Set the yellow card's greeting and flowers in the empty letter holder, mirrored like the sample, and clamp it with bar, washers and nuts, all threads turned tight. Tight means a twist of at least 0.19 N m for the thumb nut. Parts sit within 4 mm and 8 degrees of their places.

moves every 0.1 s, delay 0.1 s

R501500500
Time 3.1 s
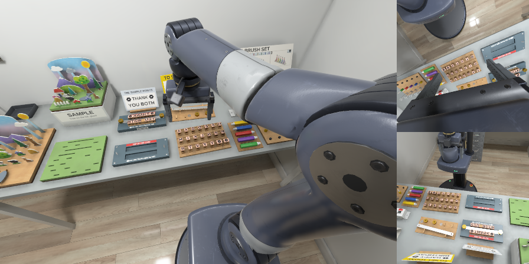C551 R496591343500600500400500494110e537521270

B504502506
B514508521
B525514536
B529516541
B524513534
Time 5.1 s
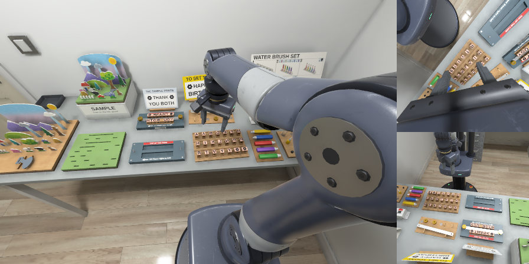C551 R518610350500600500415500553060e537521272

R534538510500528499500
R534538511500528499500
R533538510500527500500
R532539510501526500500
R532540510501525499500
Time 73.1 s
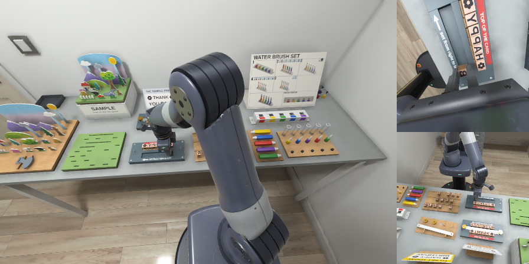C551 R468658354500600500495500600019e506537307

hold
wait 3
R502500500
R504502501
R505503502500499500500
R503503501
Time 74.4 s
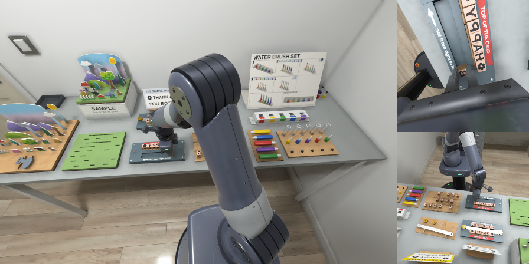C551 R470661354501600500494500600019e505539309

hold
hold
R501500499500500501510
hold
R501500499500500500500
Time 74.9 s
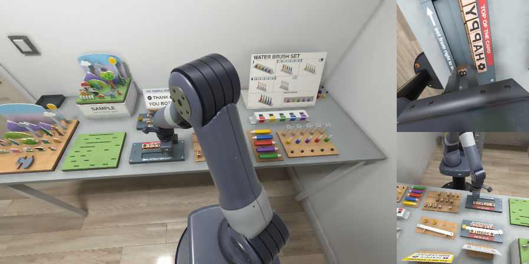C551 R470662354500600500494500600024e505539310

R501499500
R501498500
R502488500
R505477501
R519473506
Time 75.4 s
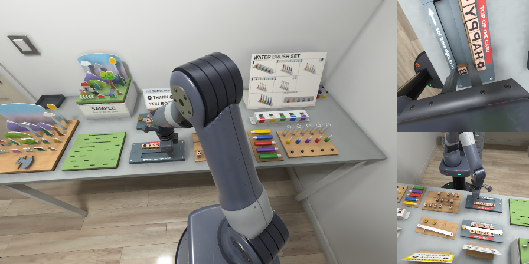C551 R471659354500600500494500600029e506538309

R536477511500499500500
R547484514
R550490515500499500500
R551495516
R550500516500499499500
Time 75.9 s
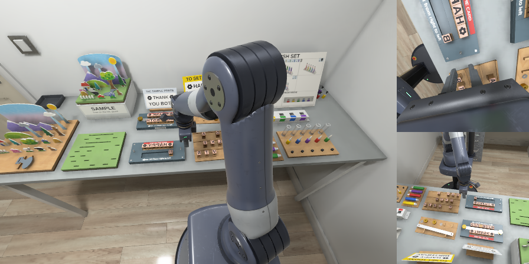C551 R492649361499600500492500600029e518532306

R545507515500498499500
R538514512
R523515506
R509514502
R502508500
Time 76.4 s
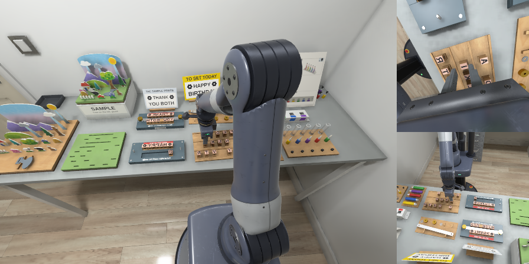C551 R511655367500600500491500600029e526533311

hold
hold
R500506500
R501513500
R501514500
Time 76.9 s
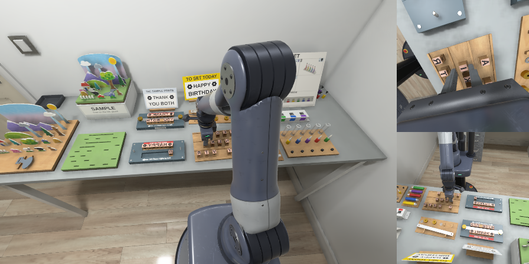C551 R511658367500600500491500600029e525535313

R501512500
R500509500
R500505500
hold
R501500499
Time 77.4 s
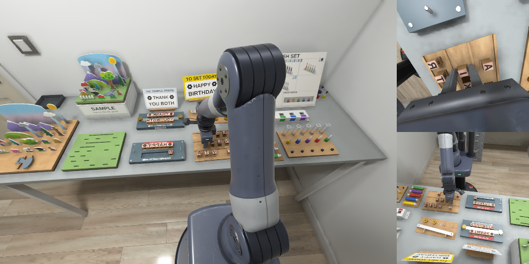C551 R511664368500600500491500600029e524537317

R501500499500500500471
hold
hold
hold
hold
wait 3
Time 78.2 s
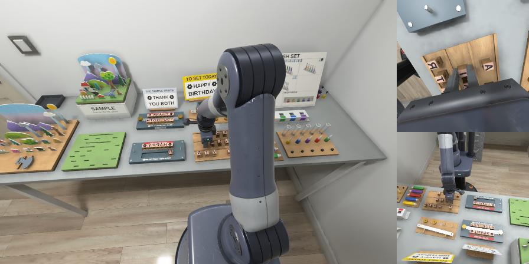C551 R511664367500600500491500600019e524537317

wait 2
R501487499
R499475499
R492467497
R482467493
R469475489500501500500
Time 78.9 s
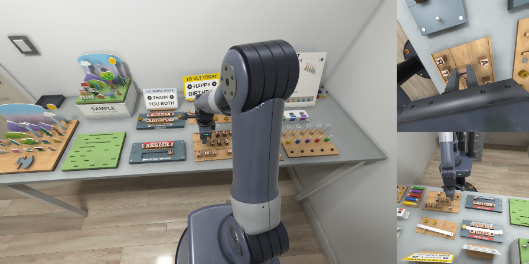C551 R508653367500600500491500600019e525534311

R457483486
R452491485500501500500
R451495485500501501500
R451499485500501501500
R452501485500501501500
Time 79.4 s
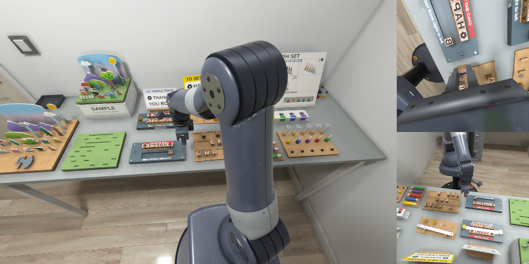C551 R484646360501600500493500600019e518531304

R455506486500501501500
R460512487
R474517492500501501500
R489520496
R499519499
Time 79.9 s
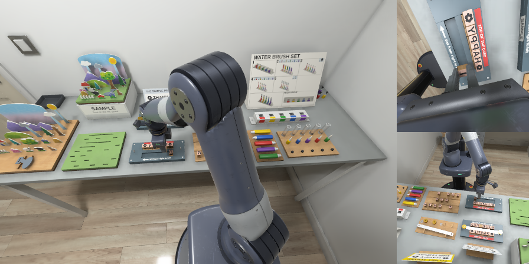C551 R464652354500600500494500600019e506536305

R502514499
R502507500500500500500
hold
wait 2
R502500500
R503502500
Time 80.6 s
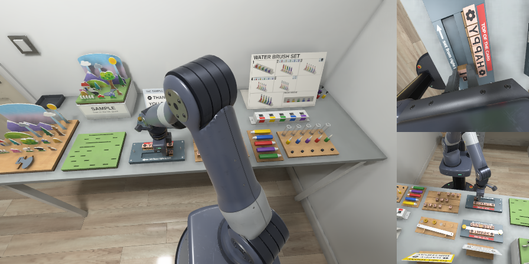C551 R464658354500600500494500600019e503539308

R505503500
R505503501
R503504501
R502505500
R502504499
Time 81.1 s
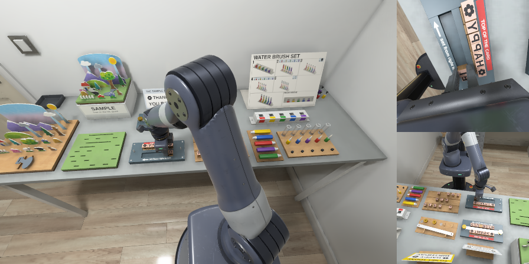C551 R465660354500600500494500600019e503539309

R502504499
R502504500
R502502500
hold
hold
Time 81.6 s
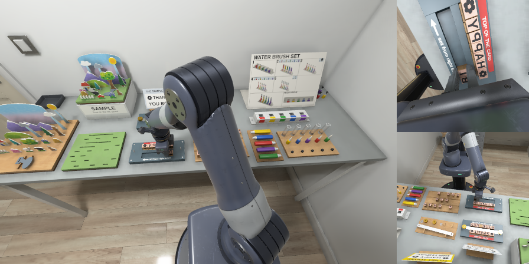C551 R466662354500600500494500600019e502540310

R501500499500500500510
hold
hold
R501499500
R501496500
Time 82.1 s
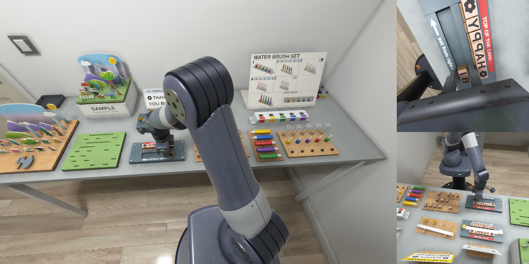C551 R466662354500600500494500600029e502540310

R502486500
R507478499
R522476499500499500500
R537479499500498500500
R546485498500498500500
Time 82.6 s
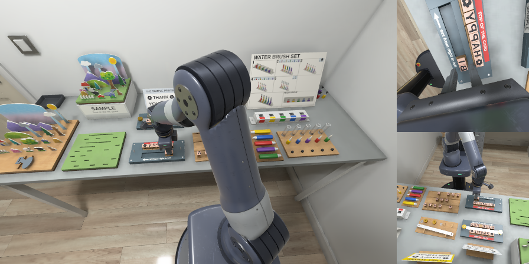C551 R472653354500600500493500600029e508536306

R548492498
R550497498500499500500
R547502498500498500500
R540509498
R530515499500499499500
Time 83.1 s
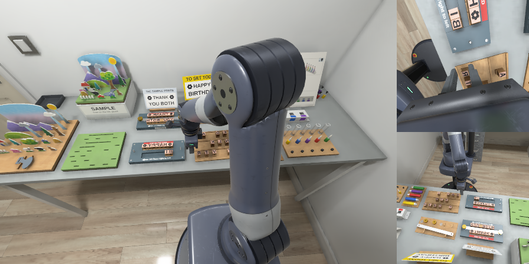C551 R497652353499600500490500600029e521530301

R516514500
R505511500
R501506499
hold
hold
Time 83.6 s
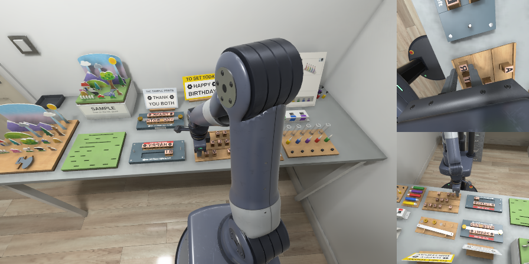C551 R503657353500600500490500599029e523531305

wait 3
R500500500
hold
hold
R500508500
R500516500500501500500
R500515500
R501508500
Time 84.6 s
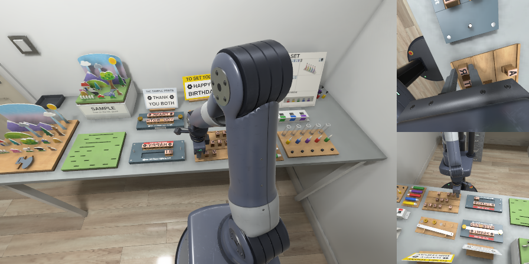C551 R503662353500600500491500600029e521532308

R501503499
hold
hold
R501499500500500500471
hold
hold
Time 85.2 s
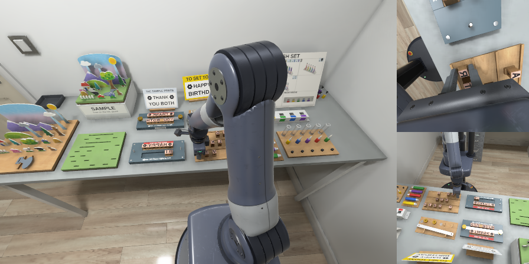C551 R503663353500600500491500600026e521534310

R500500500
hold
hold
hold
R501487500
R498473500
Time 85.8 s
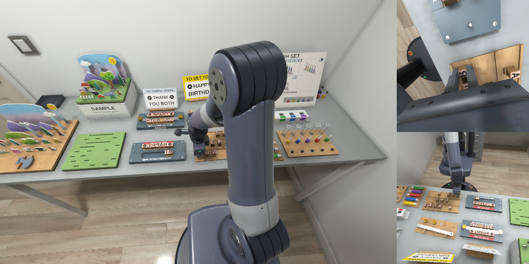C551 R503663353500600500491500600019e520534310

R488467499
R476468499
R461475499500501500500
R451486499
R447494500500501501500
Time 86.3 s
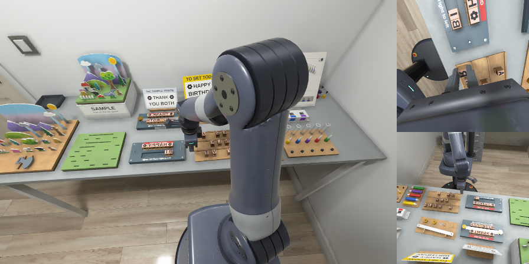C551 R492648353501600500491500600019e520529300

R446498500500502501500
R447503500
R451509500500501501500
R467516500500501501500
R484521499
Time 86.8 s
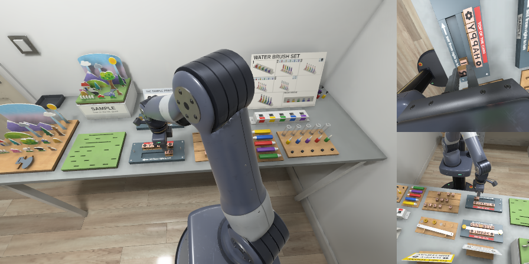C551 R463649354501600500494500600019e506535304

R496520500
R501516500
R502509500
hold
hold
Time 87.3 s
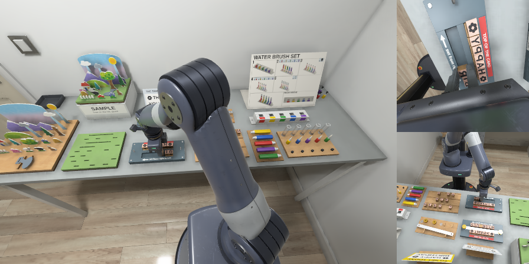C551 R459658354500600500494500600019e501540308

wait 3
R503500499
R504502500
R505503500
R504503500
R502503500
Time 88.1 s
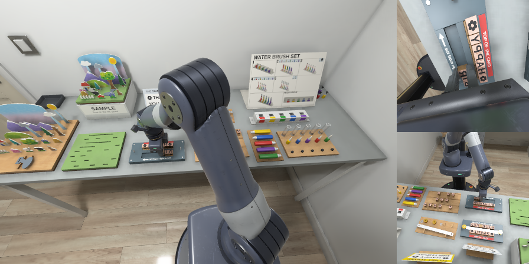C551 R460659354500600500494500600019e501540309

R502504500
R502505500
R502504500
R502502499
R502501499
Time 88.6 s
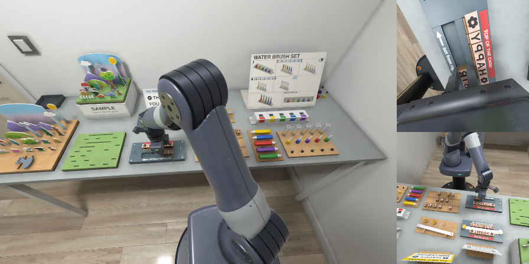C551 R461661354500600500494500600019e500541310

hold
hold
R501499500500500500510
hold
hold
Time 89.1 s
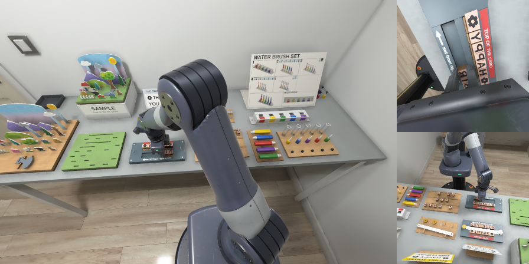C551 R461662354500600500494500600024e500541310

hold
R501498499
R502489499
R505478499
R518474500
R534476500
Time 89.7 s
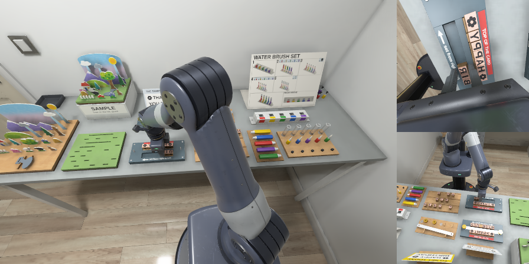C551 R462657354500600500494500600029e502539308

R546481500500499500500
R551487500
R552493500500499500500
R551497500
R552500500500499499500
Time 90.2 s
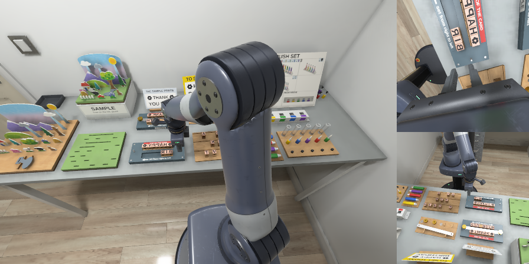C551 R485648354499600500493500600029e517530302

R551503500500499499500
R545510501500499500500
R536516500500499500500
R522517500
R508514500
